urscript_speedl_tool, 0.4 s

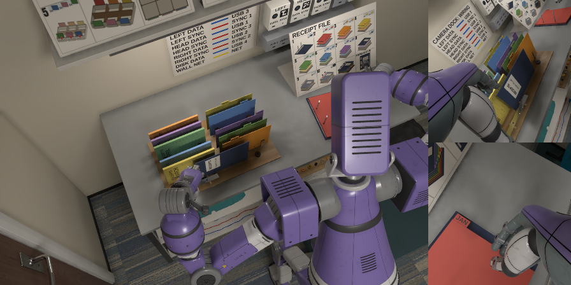R 540 1358 893, -60 80 -8, 76 60 27, 8, tips 15 36 124, 23 59 125, 6 59 125, -10 42 56. L -101 1131 417, 0 100 0, -22 0 -98, 96, tips 15 12 123, 21 -106 124, 4 -106 125, -13 -107 122. Base. Camera 1432, -3 89 46, 100 4 0

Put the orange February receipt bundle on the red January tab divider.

speedl(in_tool([0.011, -0.232, -0.004, -0.21, -0.32, -0.65]), a=5) # right
rq_move(222) # right
set_thumb([0.000, -0.007, 0.002]) # right
set_index([0.000, 0.007, 0.003]) # right
set_middle([0.000, 0.002, 0.000]) # right
set_ring([0.000, -0.003, 0.016]) # right
speedl(in_tool([0.000, 0.000, 0.000, 0.00, 0.00, 0.00]), a=5) # left
rq_move(0) # left
set_thumb([0.000, 0.000, 0.000]) # left
set_index([0.000, 0.000, 0.000]) # left
set_middle([0.000, 0.000, 0.000]) # left
set_ring([0.000, 0.000, 0.000]) # left
set_base([0.000, 0.000, 0.000])
